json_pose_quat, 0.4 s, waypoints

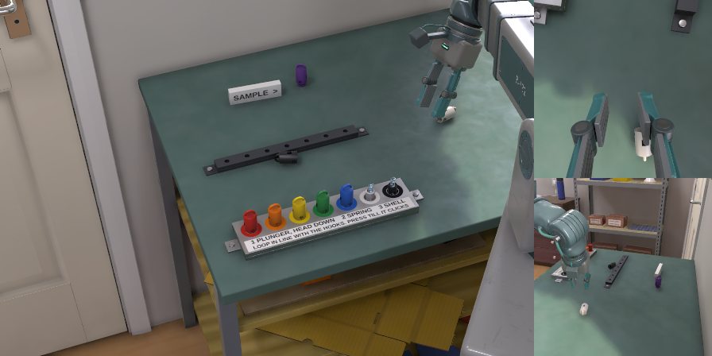R 340 -449 72, 21 37 -91, 79 -60 -6, 29. Base. Camera 82 825 1059, 31 -67 -67, -92 -38 -5
{"arm": {"position": [0.340, -0.449, 0.072], "rotation": [0.121, -0.877, -0.428, -0.181], "gripper": 0.029}, "base": [0.000, 0.000, 0.000]}

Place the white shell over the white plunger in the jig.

{"arm": {"position": [0.317, -0.514, 0.044], "rotation": [0.176, -0.821, -0.423, -0.341]}}
